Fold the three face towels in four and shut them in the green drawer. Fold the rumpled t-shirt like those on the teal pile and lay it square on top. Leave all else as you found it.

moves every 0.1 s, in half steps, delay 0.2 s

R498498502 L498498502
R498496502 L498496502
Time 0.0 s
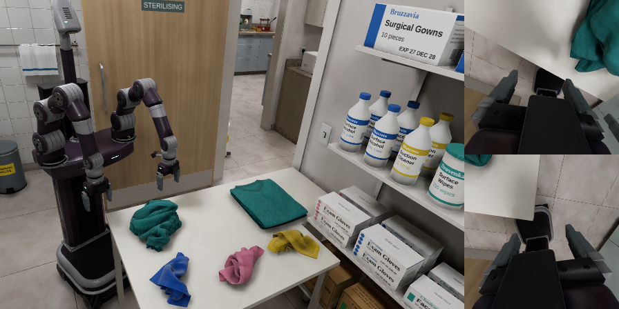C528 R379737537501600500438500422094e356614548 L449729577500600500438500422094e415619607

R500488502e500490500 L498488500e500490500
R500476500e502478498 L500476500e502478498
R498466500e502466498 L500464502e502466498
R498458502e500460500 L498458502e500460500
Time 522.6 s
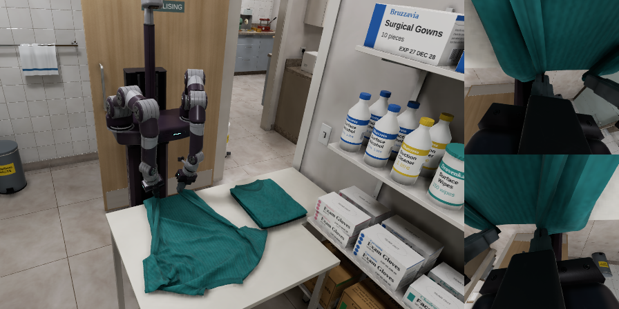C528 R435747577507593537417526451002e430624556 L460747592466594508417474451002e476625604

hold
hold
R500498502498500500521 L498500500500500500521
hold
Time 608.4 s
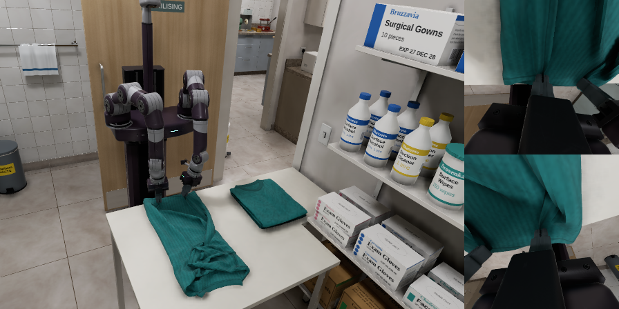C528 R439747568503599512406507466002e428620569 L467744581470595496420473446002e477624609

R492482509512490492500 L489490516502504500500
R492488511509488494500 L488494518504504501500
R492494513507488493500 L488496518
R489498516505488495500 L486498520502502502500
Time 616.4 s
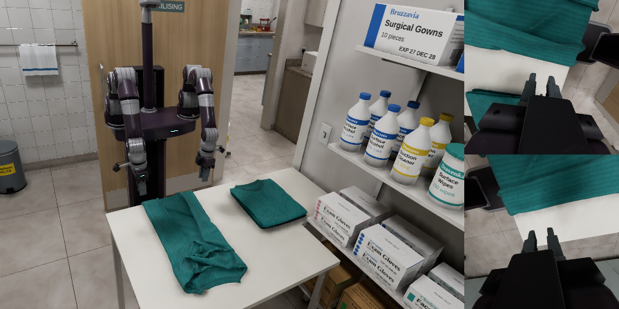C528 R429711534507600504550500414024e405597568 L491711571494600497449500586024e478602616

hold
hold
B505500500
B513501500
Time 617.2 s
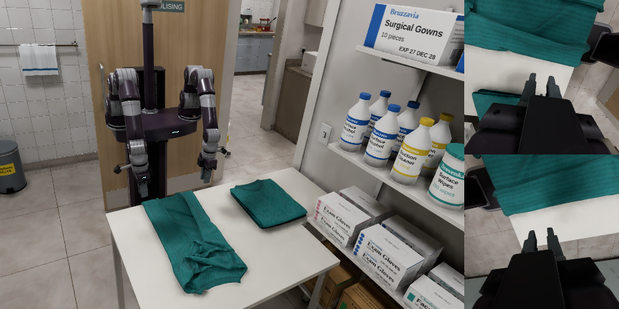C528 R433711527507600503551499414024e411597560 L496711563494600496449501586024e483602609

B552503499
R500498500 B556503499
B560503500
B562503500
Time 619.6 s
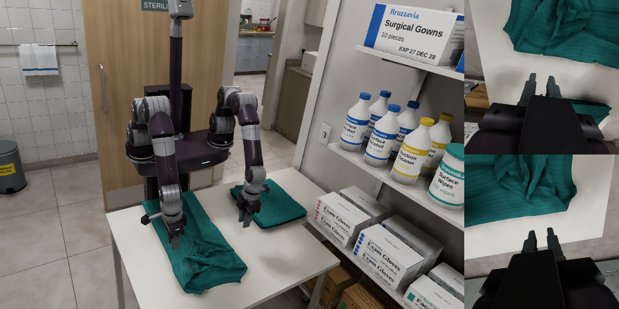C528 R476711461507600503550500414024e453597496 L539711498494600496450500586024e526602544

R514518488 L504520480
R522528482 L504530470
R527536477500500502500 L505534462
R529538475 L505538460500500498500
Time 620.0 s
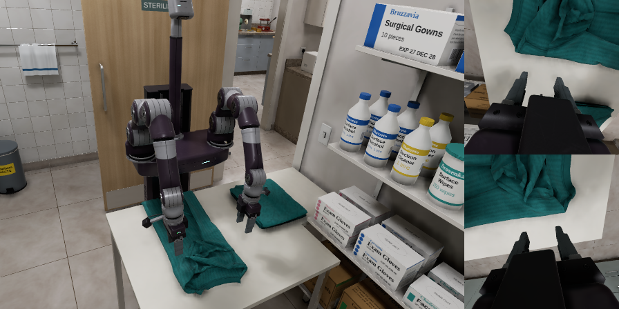C528 R478714460507600504550500414056e454599494 L539714495494600497450500586056e527604542

R527538477 L505538460
R527538477498500500500 L507538461
R529538477 L505538460
R529538475498500502500 L505538460
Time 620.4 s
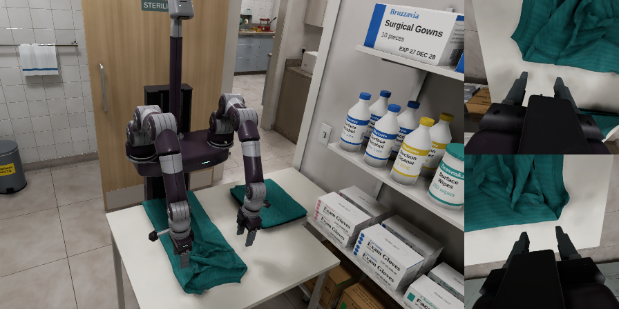C528 R485724453505600504550501414056e460612488 L541724485495600498450499587056e528617533

R527536477 L505536462498500498500
R522528482 L504530470
R514520488 L504520480
L501508492
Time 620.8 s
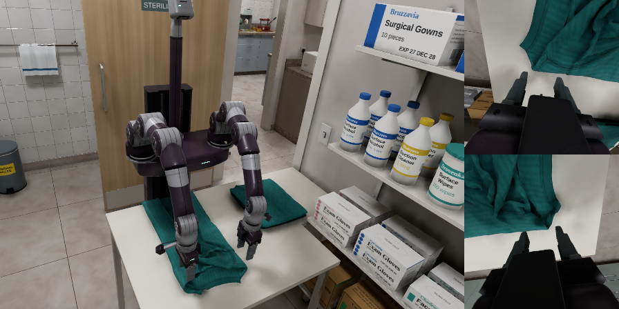C528 R491731448504600503550501414056e464620486 L542731477495600498450500587056e529626528

hold
hold
R500498502 L500498502500500500500
hold
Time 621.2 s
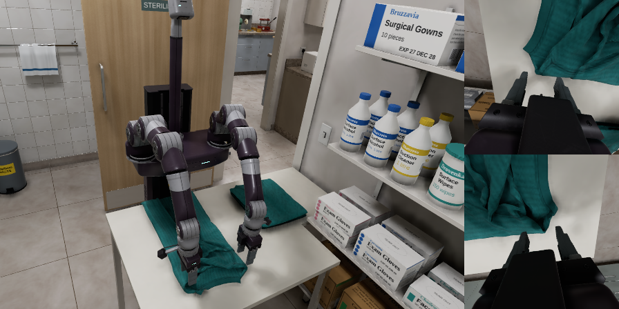C528 R492733447504600503550500414056e465623485 L542733475496600497450500586056e529630527

hold
hold
hold
R500506502 L500506502
R500516500 L500516500
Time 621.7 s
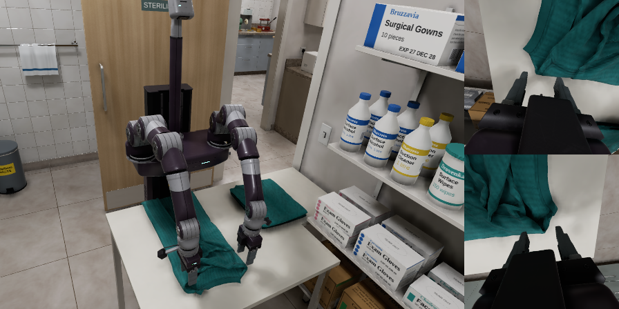C528 R492733447505600503550500414056e465624485 L542733475495600497450500586056e529630527

R502526498 L500526500
R502534498 L500532502
R500536500 L500534502
R500532500498500500500 L500532502
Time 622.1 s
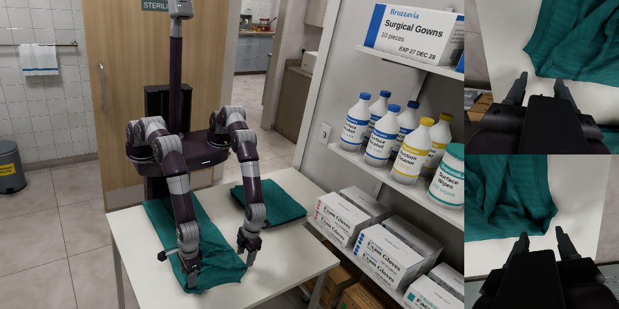C528 R492736447504600503550500414056e465627484 L542737475495600498450500586056e529633526

R500526502 L500526502
R500518502 L500518500
R500508500
L500500502
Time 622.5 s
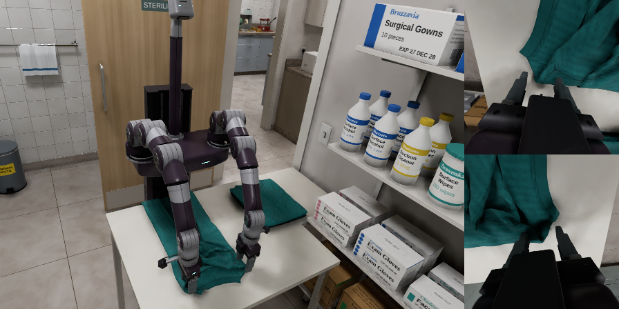C528 R492744446504600503550500414056e466633483 L542744474495600498450500586056e529639525

hold
hold
hold
hold
R500502502 L500502502
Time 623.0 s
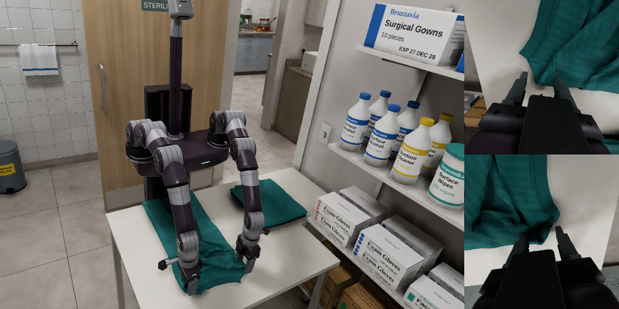C528 R492745446505600502550500414056e466635483 L543745474495600497450500586056e530641525

R500506502 L500508502
R500508502 L500510502
R499508504 L499510504
R499508504 L499510504
R500508502 L500508502
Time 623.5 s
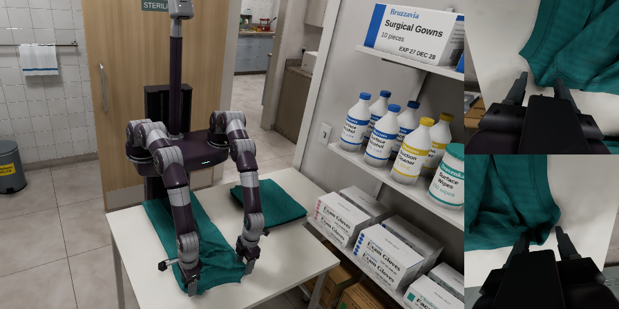C528 R493747446505600502550500414056e466636483 L543747474495600497450500586056e530642525

R500508502 L500508502
R500510502 L500510502
R500510502 L500510502
R500498502 L500498502
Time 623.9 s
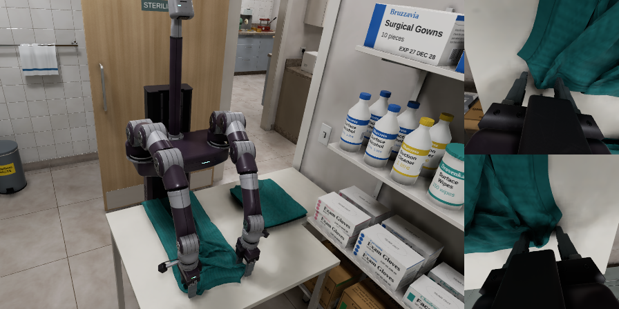C528 R493749446504600502550500414056e466638482 L543749474495600498450500586056e530645524

hold
hold
L500498502
hold
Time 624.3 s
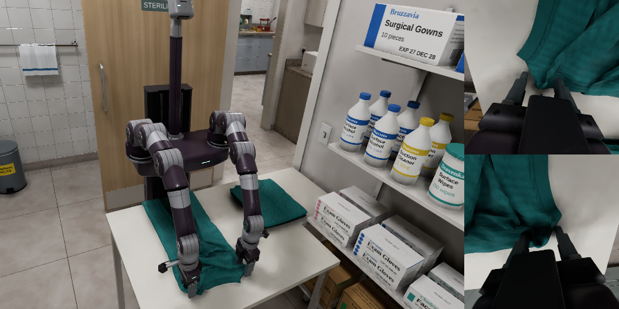C528 R493749446504600503550500414056e466638482 L543750474495600498450500586056e530645524

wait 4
L500500502
R500502502 L500502502
hold
L500502502
hold
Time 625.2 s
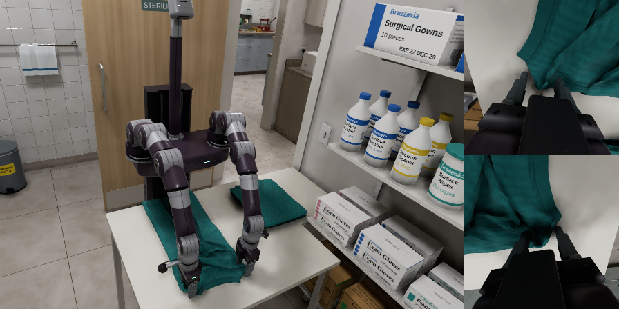C528 R493749446504600503550500414056e466638482 L543749474495600498450500586056e530645524

L500504502
R500502502
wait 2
R500502502500502500490 L500502502498500500460
R500502502500502500490 L500502502498500500460
R500502502498500500490 L500504502498500498490
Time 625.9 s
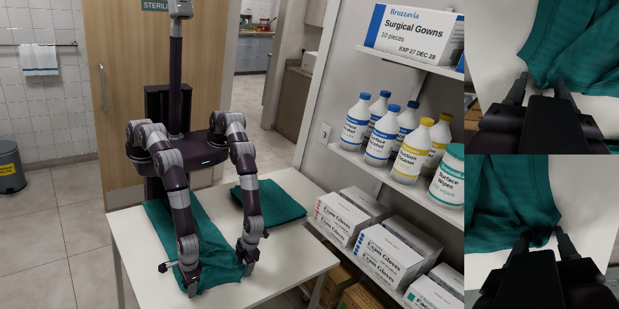C528 R493749446504600503550500413050e466638482 L543750474495600497450500586047e530645524

R500502500498500500490 L500504500500500498491
R500502500498500500490 L500502502500500500463
R500504500500500500490
R500504502500500500490
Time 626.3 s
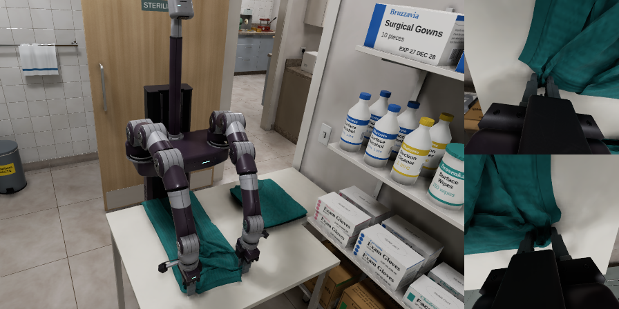C528 R493749446504600502550500413031e466638482 L543749474496600497450500586005e530645524

R500502502498500498490 L500504502
R500502502498500498490
R500504502500500500491
R500504502500500500494
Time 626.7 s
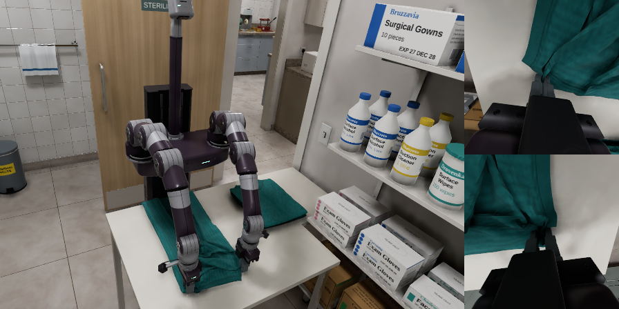C528 R493749446505600502550499413012e466638482 L543749474496600497450500586005e530645524

R500502502
hold
hold
R498504502
R498504502500500500490
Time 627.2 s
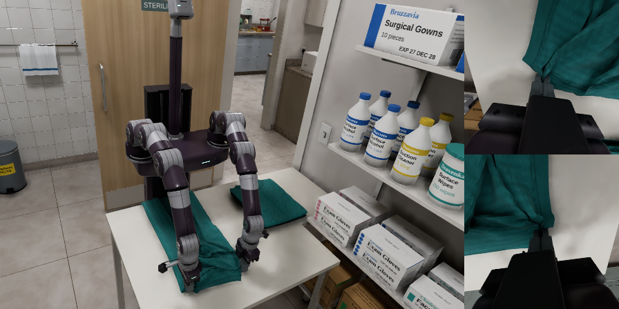C528 R493749446505600502550500413006e466638482 L543749474496600497450500586005e530645524

hold
hold
R500502502
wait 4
R498504502
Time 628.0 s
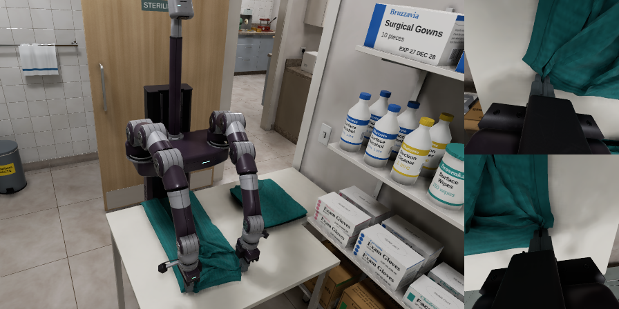C528 R493749446505600502550500413004e466638482 L543749474496600497450500586005e530645524

L499502504
hold
L500504502
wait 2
R497498504496500499500 L502498502496500497500
R497492504490500498500 L501492504493500495500
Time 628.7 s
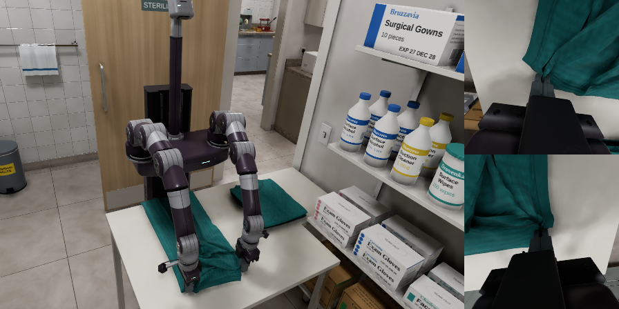C528 R493749446505600502550500413004e466638482 L543749474496600497450501586005e530645524

R498484502484500497500 L499486504490500490500
R498478502480498496500 L499480504486500489500
R498476502481498494500 L499476506484500489500
R497476504481500492500 L499476506483500491500
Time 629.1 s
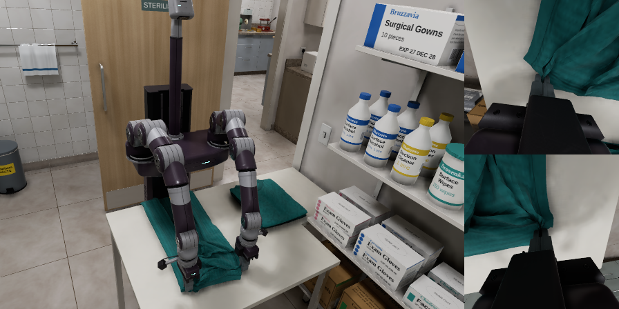C528 R492747446507599492550490414004e466632484 L543747474501599489450510586004e528639526

R497478504481500490500 L499478504481500492500
R497478506483500491500 L499480504481502494500
R497478506484500489500 L499480508481502494500
R497478506484500489500 L498478510481502492500
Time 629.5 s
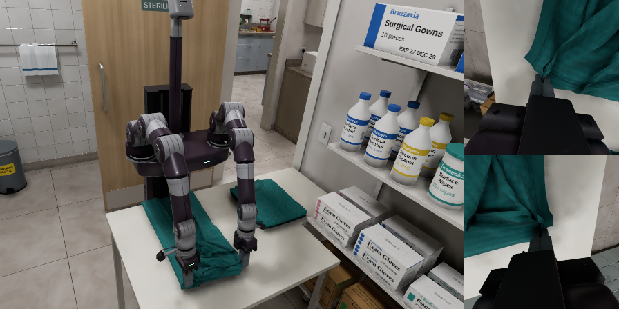C528 R492742447513597479549475416004e465625487 L543743475507597476451525584004e527631529

R493478507481500490500 L496476509479502492500
R492476509481500490500 L496474509479502494500
R492472509482500488500 L496472509481500494500
R494468511484500489500 L496470511481502492500
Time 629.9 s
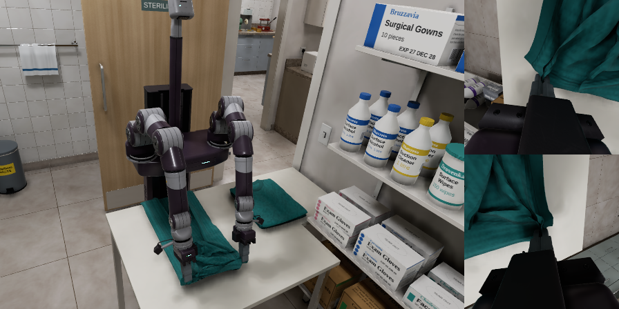C528 R491737448521592467546461420004e464620490 L542738477511592461454539580004e525625534

R492464513484498489500 L493466513481502492500
R491460515481498490500 L493460517481502494500
R488456518482500488500 L490456519481502494500
R488456520484500489500 L490454521481502492500
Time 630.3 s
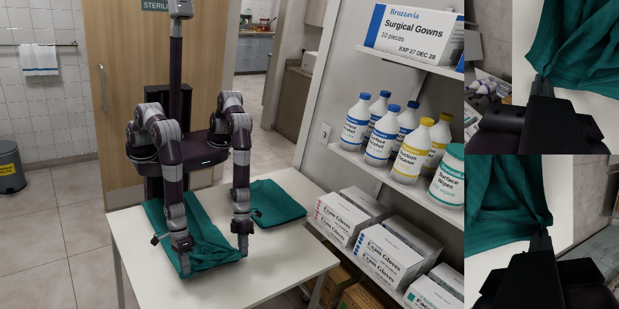C528 R489730450528585456543448427004e461614493 L541730480515585449457552574004e523619539

R488456520483500491500e483476525 L490454521481502492500e492470519
R488454520483500491500 L490456521481502494500
R488454522487500492500 L487456524485504495500
R485456526489500492500 L485456526487504495500
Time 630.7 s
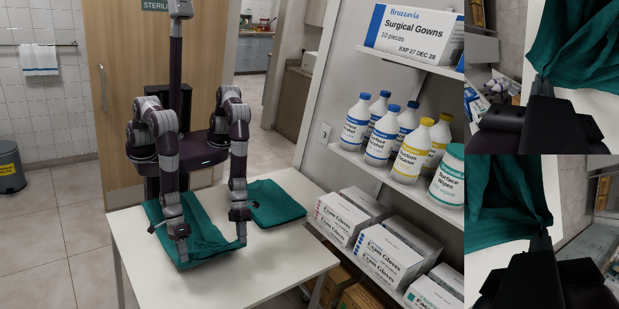C528 R486720455535577446539436434004e458608498 L538720484518576437461564566004e521612544

R485456528489500494500 L485456528489502496500
R485456528489500494500 L484456530489502496500
R482458529493498495500 L483458527490502498500
R482460529494498497500 L482460529492502499500
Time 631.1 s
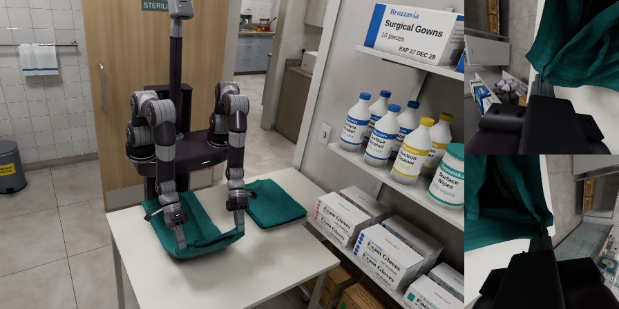C528 R483711460538571441536430438004e456603502 L536712489518570431464570562004e520607549

R482460531496500497500 L482458529494502499500
R484462530496500497500 L484462530496502499500
R487468524 L487470524496502499500
R491478517496500499500 L491478517
